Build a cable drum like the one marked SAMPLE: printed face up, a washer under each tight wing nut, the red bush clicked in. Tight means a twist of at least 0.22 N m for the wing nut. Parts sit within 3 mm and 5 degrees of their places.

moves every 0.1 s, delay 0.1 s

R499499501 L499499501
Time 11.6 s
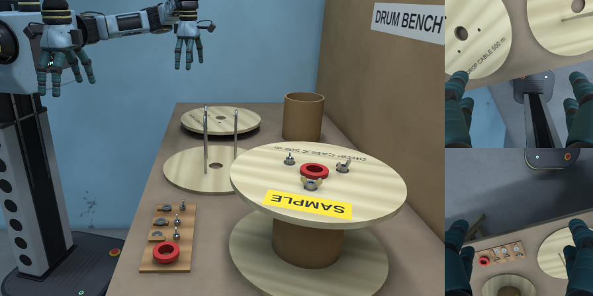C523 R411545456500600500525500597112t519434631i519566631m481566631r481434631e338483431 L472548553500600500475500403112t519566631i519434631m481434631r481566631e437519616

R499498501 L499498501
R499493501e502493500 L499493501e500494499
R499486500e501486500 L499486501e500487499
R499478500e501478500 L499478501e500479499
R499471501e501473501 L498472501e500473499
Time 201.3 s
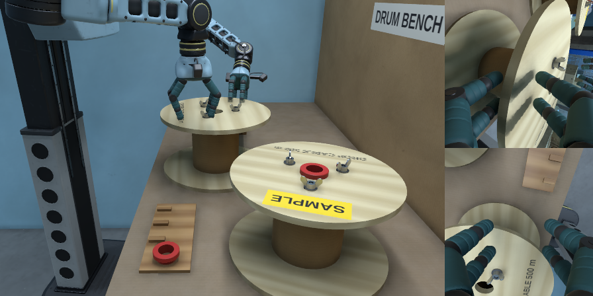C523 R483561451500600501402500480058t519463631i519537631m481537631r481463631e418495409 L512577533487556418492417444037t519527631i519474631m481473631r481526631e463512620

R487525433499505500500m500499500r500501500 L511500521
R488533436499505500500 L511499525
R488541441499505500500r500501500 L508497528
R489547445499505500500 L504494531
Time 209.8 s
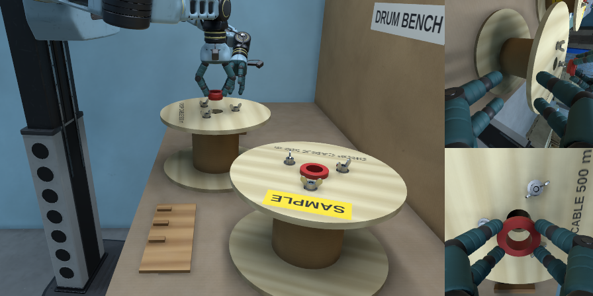C523 R495560503500600500400500496035t519474630i519526631m481526631r481474630e454500438 L511570560488556418492417445038t519527631i519473631m481473631r481527631e454507635

R499520499
R499523500t499509498i501484496m501485496r501515496
R499521500i501484496m501485496r501515496
R498518499i501484496m501485496r501515496
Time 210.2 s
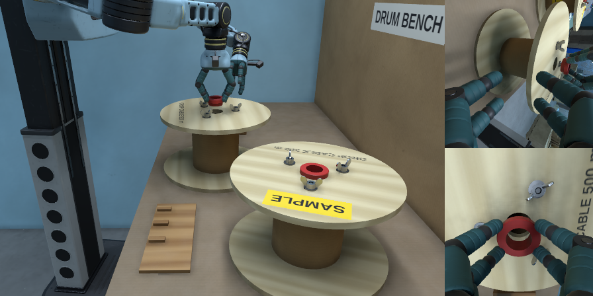C523 R495566503499600500400499496036t519474631i519526631m481526631r481474630e453503439 L511570560488556418492417445038t519527631i519473631m481473631r481527631e454507635

R499513499i501484496m501485496r501515496
R499512499i501484496m501485496r501515496
R499511500i501484495m501485496r501515496
R499510500i501484495m501485496r501515496
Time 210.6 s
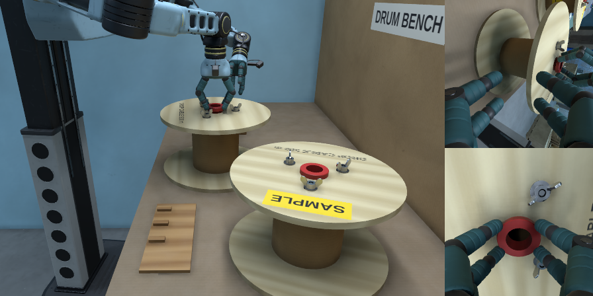C523 R495571502500600500400500496036t519474631i519526631m481526631r481474630e453505439 L511570560488556418492417445038t519527631i519473631m481473631r481527631e454507635

R499506499i501484495m501485496r501515496
Rt499510497i501483495m501483495r501516495
Rt499512497i501481494m501481494r501519494
Rt500514496i501479493m501479493r501521493
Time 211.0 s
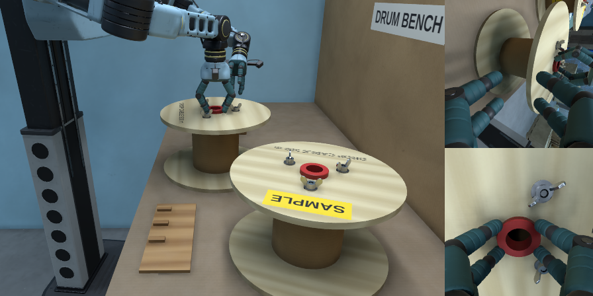C523 R495572503500600500400500496035t519474630i519525630m481526630r481474630e453505440 L511570560488556418492417445038t519527631i519473631m481473631r481527631e454507635

Ri501478493m501478493r501522493
Ri501478492m501478492r501522493
Rt499514496i501478492m501478492r501522492
Ri501478492m501478492r501522492
R499502499i501478493m501478493r501522493
R499500499i501478493m501478493r501522493
R499498499i501478493m501478493r501522493
Ri501478493m501478493r501522493
R499497499i501478492m501478492r501522492
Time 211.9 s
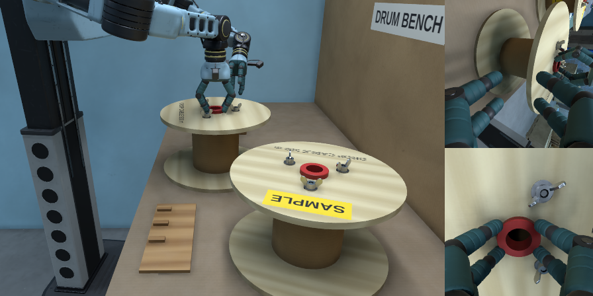C523 R495572503500600500400500496035t519475630i519525630m481526630r481475630e453505440 L511570560487556418492417445038t519527631i519473631m481473631r481527631e454507635

Rt499509498i501485496m501485496r501514496
Ri502484495m502484495r502516496
Rt499511497i501481494m501481494r502518494
Rt499513496i501479493m501479493r501521493
Rt500514496i501478492m501477492r501522492
Rt500511497i501483495m501483495r501517495
R498498499t500503500i500494499m500494499r500506499
R498499499t500499500i500501500m500501500r500499500
Rt500497500i500503500m500503500r500497500
R498498499t500495500i500505500m500505500r500495500
R498493499
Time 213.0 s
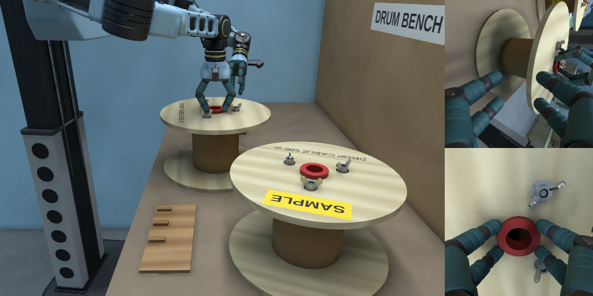C523 R495572503500600500400500496041t519472631i519528631m481528631r481472631e453505439 L511570560488556418492417445038t519527631i519473631m481473631r481527631e454507635

R499487499
R499477499
R498468498i500502500m500501500r500499500
R494461492t499499500m500501500r500499500
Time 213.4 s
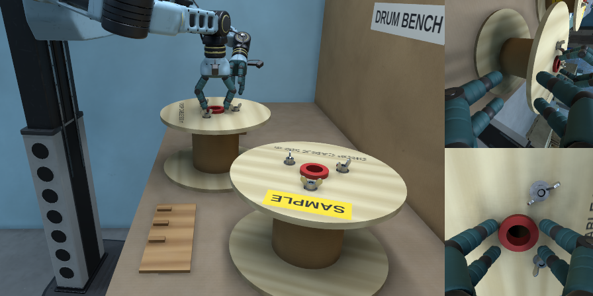C523 R495567502500600500400500496047t519468631i519531631m481532631r481469631e453502438 L511570560488556418492417445038t519527631i519473631m481473631r481527631e454507635

R489459485m500501500
R481460474t500499500r500499500
R475462464
R472465459
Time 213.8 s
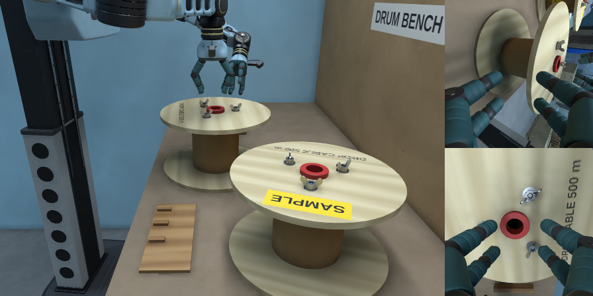C523 R492554497501600500400501496049t519467631i519533631m481532631r481468631e449497431 L511570560487556418492417445038t519527631i519473631m481473631r481527631e454507635

R471468458
R474473463
R479478470
R484484478
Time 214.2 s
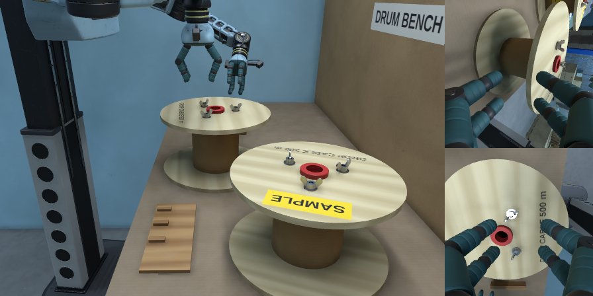C523 R483544484501600501400501496049t519467631i519533631m481532631r481468631e439493420 L511570560488556418492417445038t519527631i519473631m481473631r481527631e454507635

R489489485
hold
hold
hold
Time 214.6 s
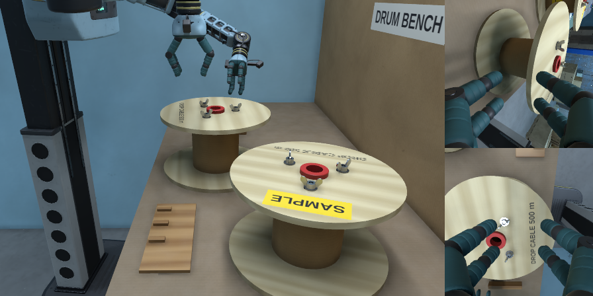C523 R480540480500600500400500496049t519467631i519533631m481532631r481468631e436492417 L511570560488556418492417445038t519527631i519473631m481473631r481527631e454507635

hold
hold
hold
hold
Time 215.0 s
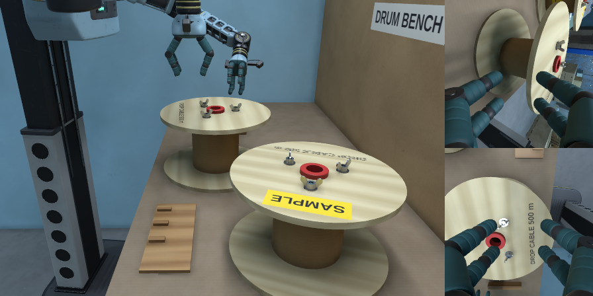C523 R480540480500600500400500496049t519467631i519533631m481532631r481468631e436492417 L511570560488556418492417445038t519527631i519473631m481473631r481527631e454507635

hold
hold
hold
hold
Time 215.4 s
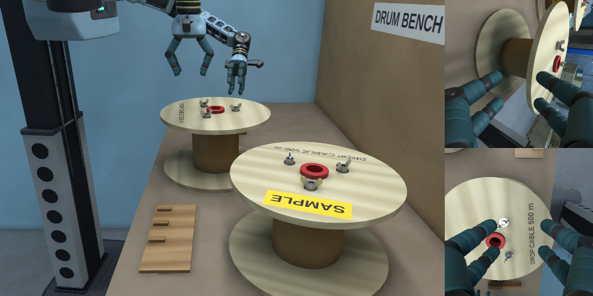C523 R480540480500600500400500496049t519467631i519533631m481532631r481468631e436492417 L511570560488556418492417444038t519527631i519473631m481473631r481527631e454507635

done
